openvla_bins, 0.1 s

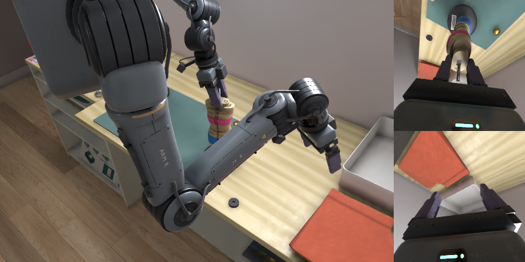R 316 58 909, 39 61 69, -37 -59 72, 94. L 74 -102 1138, 32 79 53, 42 -62 67, 38. Base. Camera 948, -7 -75 -65

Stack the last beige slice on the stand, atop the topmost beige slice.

128 128 128 128 128 128 255 128 128 128 128 128 128 129 128 128 128
